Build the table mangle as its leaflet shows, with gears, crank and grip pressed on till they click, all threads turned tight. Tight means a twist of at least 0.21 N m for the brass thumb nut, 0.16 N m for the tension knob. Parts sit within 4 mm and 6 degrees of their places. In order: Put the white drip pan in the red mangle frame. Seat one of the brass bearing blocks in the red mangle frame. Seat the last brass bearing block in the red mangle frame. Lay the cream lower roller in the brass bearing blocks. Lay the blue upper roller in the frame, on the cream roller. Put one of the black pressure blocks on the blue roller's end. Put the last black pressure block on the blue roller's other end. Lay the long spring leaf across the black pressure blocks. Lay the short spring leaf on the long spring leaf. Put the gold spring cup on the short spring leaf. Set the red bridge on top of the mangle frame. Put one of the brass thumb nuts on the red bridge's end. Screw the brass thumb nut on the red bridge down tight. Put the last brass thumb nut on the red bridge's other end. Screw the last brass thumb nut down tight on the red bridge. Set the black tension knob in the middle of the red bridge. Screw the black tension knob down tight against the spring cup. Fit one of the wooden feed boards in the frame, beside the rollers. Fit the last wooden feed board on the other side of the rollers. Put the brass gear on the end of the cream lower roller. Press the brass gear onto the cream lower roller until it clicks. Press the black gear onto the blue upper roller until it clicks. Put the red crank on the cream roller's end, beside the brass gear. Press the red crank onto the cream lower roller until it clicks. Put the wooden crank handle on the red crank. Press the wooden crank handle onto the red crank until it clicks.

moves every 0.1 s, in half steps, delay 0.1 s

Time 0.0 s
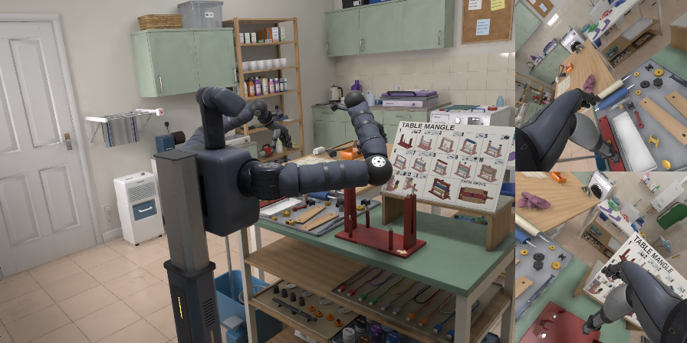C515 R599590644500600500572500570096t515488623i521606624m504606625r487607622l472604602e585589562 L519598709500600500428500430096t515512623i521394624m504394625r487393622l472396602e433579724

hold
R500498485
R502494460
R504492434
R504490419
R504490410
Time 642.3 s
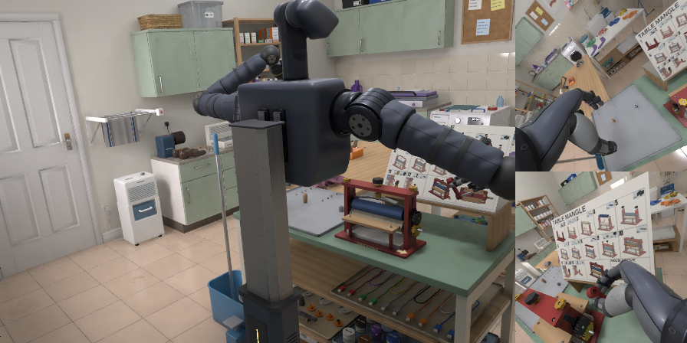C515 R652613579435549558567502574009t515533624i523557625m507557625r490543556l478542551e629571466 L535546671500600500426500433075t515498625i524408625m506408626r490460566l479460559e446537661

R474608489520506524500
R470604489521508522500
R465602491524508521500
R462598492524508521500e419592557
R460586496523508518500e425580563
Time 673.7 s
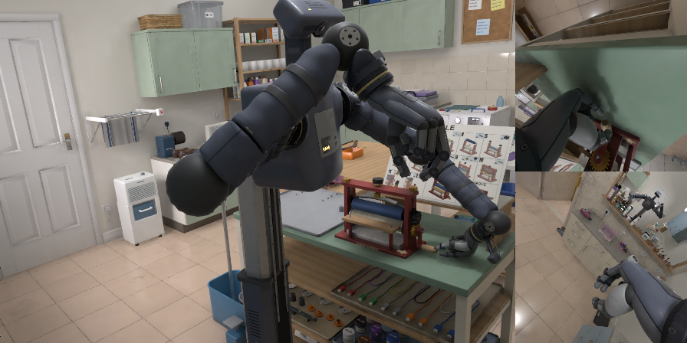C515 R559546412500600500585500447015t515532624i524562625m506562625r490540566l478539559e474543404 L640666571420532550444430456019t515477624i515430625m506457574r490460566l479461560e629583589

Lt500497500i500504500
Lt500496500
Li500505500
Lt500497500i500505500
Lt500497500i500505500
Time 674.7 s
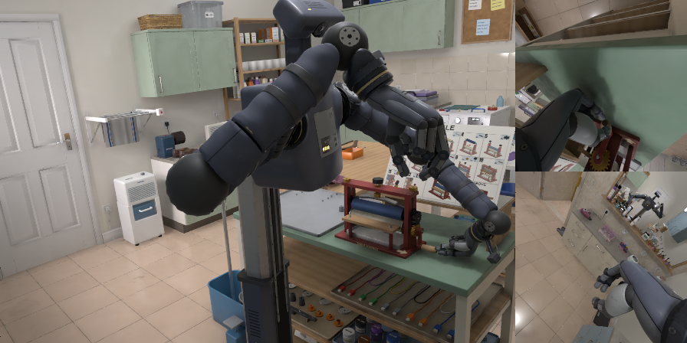C515 R559546412500600500585500447015t515532624i524562625m506562625r490540566l478539559e474543404 L640666571420533550444430456005t515469624i516442626m506457574r490460566l479461560e629583589

Lt500497500i501505500
Lt499496501i500505500
Lt500496500
Lt500495500i500503499
Lt500494500
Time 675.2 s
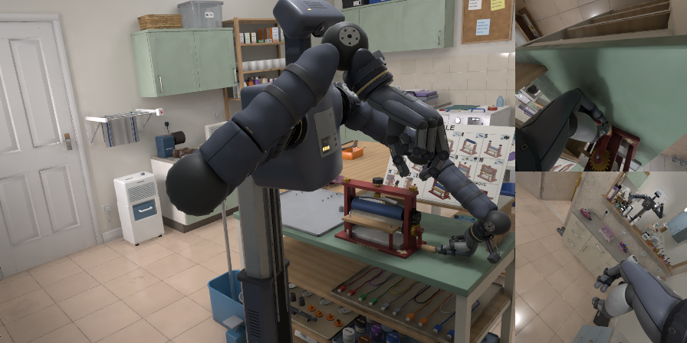C515 R559546412500600500585500447015t515532624i524562625m506562625r490540566l478539559e474543404 L640666571420533550444430456000t515464624i516448626m506457574r490460566l479461560e629583589

hold
Lt500496500
Lt501495498i501506499m500500499r500500499l500500499
Lm500500497r500500497l501499498
L499500502l501500497
L495500507m500500497r500500497l501500497
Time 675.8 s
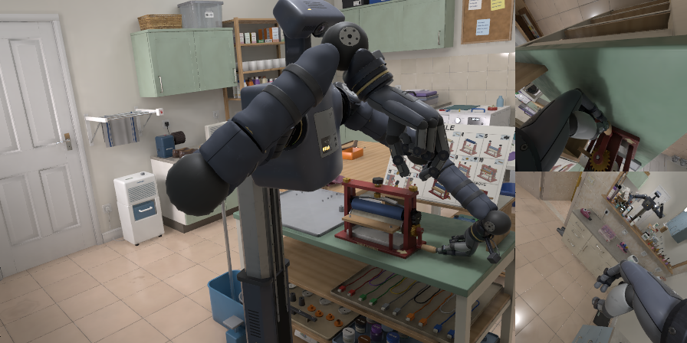C515 R559546412500600500585500447015t515532624i524562625m506562625r490540566l478539559e474543404 L640666571420533550444430456000t515460625i517449626m506457573r490460565l479461559e629583589

L491502511m500500497r500500497l500500498
L487502514r500499498
L482502521t501493498i501506498l500499499
L476500525501500503500t501487496i502511496m500499498r500499498l500499499
L473500528t501484494i502514494m500500497r500499497l500499498
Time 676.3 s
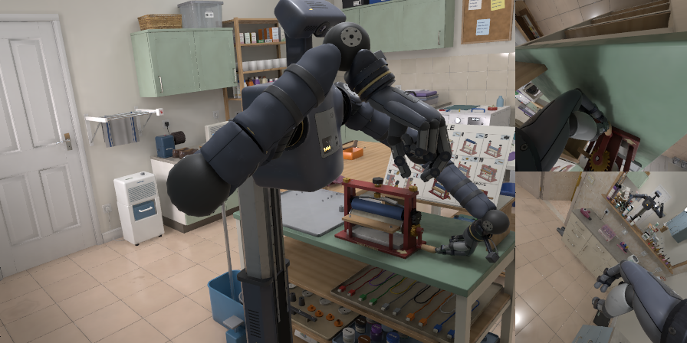C515 R559546411500600500585500447015t515532624i524562625m506562625r490540566l478539559e474543404 L640667572420534550443430457000t515461625i517450625m506457569r490459561l479461556e629583591

L474502526m500500497l500499498
L474504526t500490497i499505498m500500498
R494496508 Lt501484495i499510496
Lt501482494i500512494m500499499r499499499l500500498
Lt502486496i501509496m500499498r499499498l500499498
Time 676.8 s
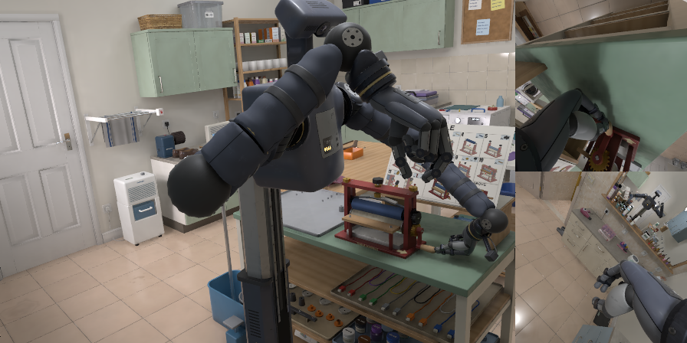C515 R559547411500600500585500447015t515532624i524562625m506562625r490540566l478539559e474543404 L639666572420534550443429458000t514461625i518451625m506456565r490458558l478459553e629582593

Lt501492498i499503499m500500501r500500501l500500501
R490496509 Lt500482494i499512495m500500501r500500501l501500501
L478504525t501484494i500512495
L488502519t502492497i500503498m500501503r500500502l500500502
L494502513t502503499i499493500m500501507r500502506l501503503
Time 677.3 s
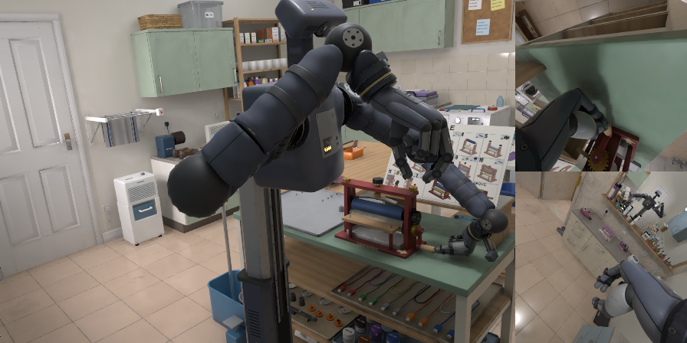C515 R559547411500600500585500447015t515532624i524562625m506562625r490540566l478539559e474543404 L639667572420534549444429458000t513460625i517451625m506456566r490458559l479459553e629583592

L500502504t502507500i499489501m500501508l501502504
L502502501i498488501r500500503l500500502
R497498501 L501502498i498488501r500500502l500500502
L501500498i498491501r500500502l500500502
Li500499501
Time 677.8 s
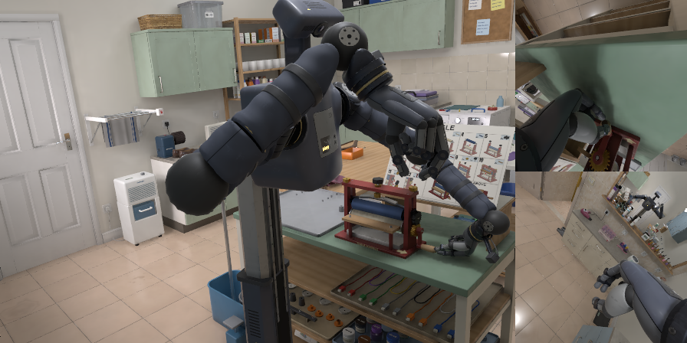C515 R558546412500600500585500447015t515532624i524562625m506562625r490540566l478539559e474543404 L640667572419532550445429456003t515466625i516440625m506457574r490459564l478460557e628584589

L501500498
L508500491i501503500l500500501
L522500475
L532492461495502496500t500506500i500495500
L532480461488508488500t500515500i499485500
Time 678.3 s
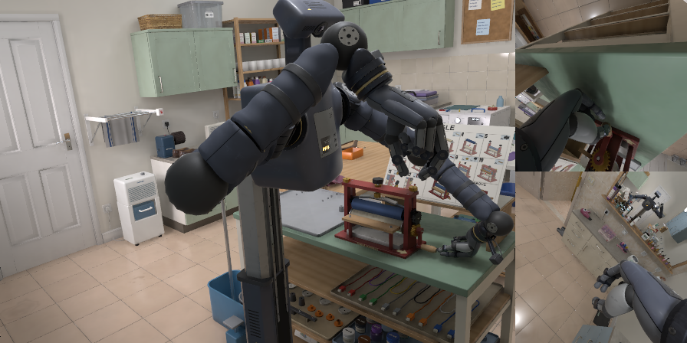C515 R558546412500600500585500447015t515532624i524562625m506562625r490540566l478539559e474543404 L642667569419532550445429456004t515467625i516439626m506457574r490459566l478461559e629584585

R503500499 L524468473482512481500t500522500i499478500e520466535
R501500503 L514458487478512480500t500523499i499477499
L508454492477512482500
L507452490481510483500t500508500
L507462490486508487500t500503500
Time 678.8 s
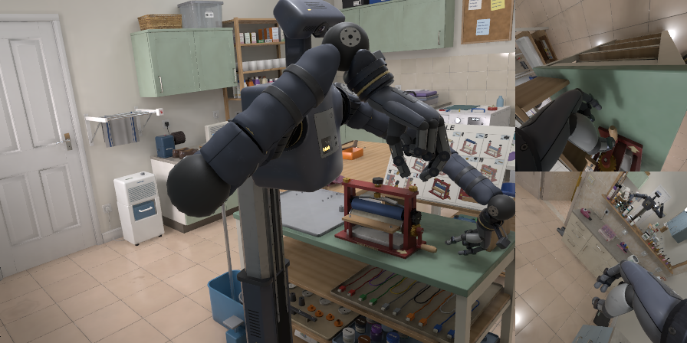C515 R559546412500600500585500447015t515532624i524562625m506562625r490540566l478539559e474543404 L648659563431552550431433473043t515493624i515413625m506457574r490459566l478461560e632576594

L505480493
hold
hold
hold
hold
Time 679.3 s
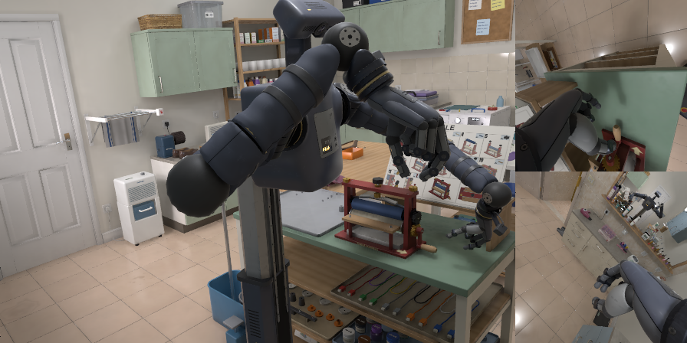C515 R559546411500600500585500447015t515532624i524562625m506562625r490540566l478539559e474543404 L650654561436559549426436480047t515496624i515411625m506457574r490459566l478461560e633573599

hold
hold
hold
hold
hold
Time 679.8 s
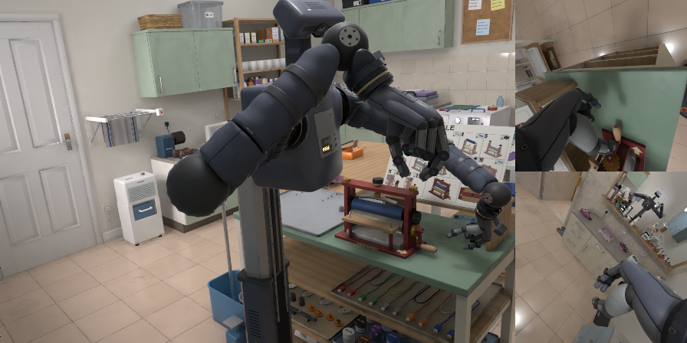C515 R559546412500600500585500447015t515532624i524562625m506562625r490540566l478539559e474543404 L650654561436559549426436480047t515496624i515411625m506457574r490459566l478461560e633573599

hold
hold
hold
hold
hold
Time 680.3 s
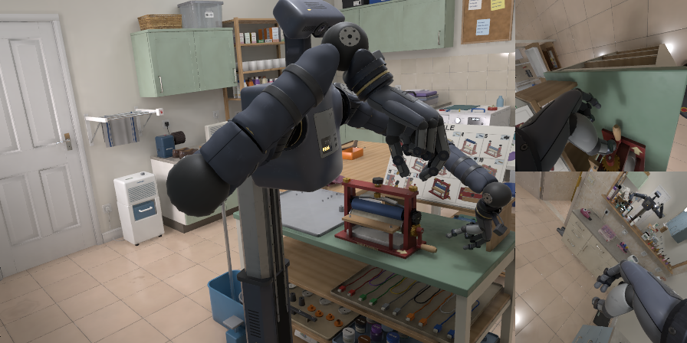C515 R559546412500600500585500447015t515532624i524562625m506562625r490540566l478539559e474543404 L650654561436559549426436480047t515496624i515411625m506457574r490459566l478461560e633573599

hold
hold
hold
hold
hold
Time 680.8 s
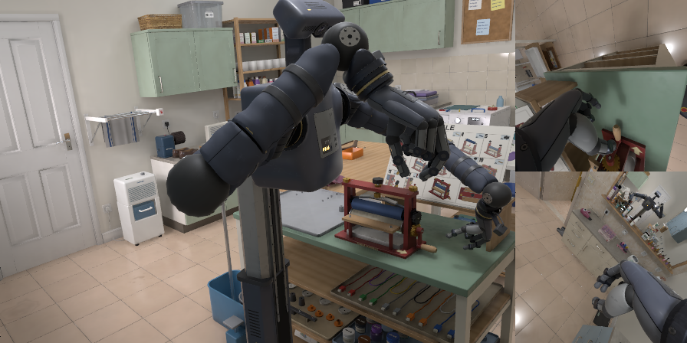C515 R559546412500600500585500447015t515532624i524562625m506562625r490540566l478539559e474543404 L650654561436559549426436480047t515496624i515411625m506457574r490459566l478461560e633573599

done
